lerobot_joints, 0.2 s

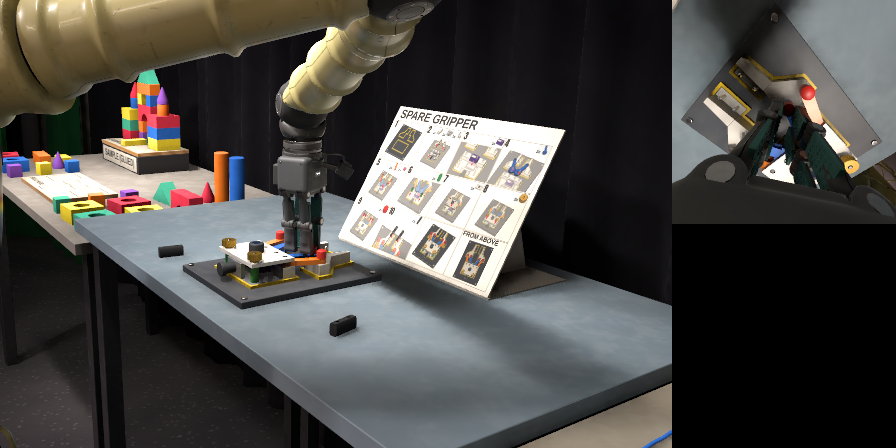R joints 113 44 56 119 -84 -68 135, 635 -165 65, 1 -1 -100, -92 -40 0, 15. Torso joints 617. Base. Camera -122 -1125 408, 63 73 -25, 76 -65 2
{"j1.pos": 113.1, "j2.pos": 44.2, "j3.pos": 55.8, "j4.pos": 119.3, "j5.pos": -84.2, "j6.pos": -67.6, "j7.pos": 135.4, "grip.pos": 13, "t1.pos": 617.1, "forward.pos": 0.0, "left.pos": 0.0, "turn_left.pos": 0.0}

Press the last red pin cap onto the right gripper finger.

{"j1.pos": 112.9, "j2.pos": 44.3, "j3.pos": 55.7, "j4.pos": 119.2, "j5.pos": -84.1, "j6.pos": -67.3, "j7.pos": 135.1, "grip.pos": 0, "t1.pos": 616.4, "forward.pos": 0.0, "left.pos": 0.0, "turn_left.pos": 0.0}
